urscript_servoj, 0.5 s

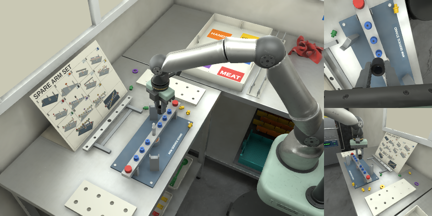R joints -13 31 1 84 -1 65 119, 594 135 167, 0 0 -100, -96 26 0, 25. Torso joints 483. Camera 181 891 1089, 32 -60 -73, -88 -48 0
servoj([-0.2263, 0.5441, 0.0189, 1.4700, -0.0123, 1.1303, 2.0850])
rq_move(197)
set_torso([0.483])

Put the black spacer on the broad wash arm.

servoj([-0.3065, 0.5902, 0.0413, 1.4087, -0.0229, 1.1435, 2.1869])
rq_move(254)
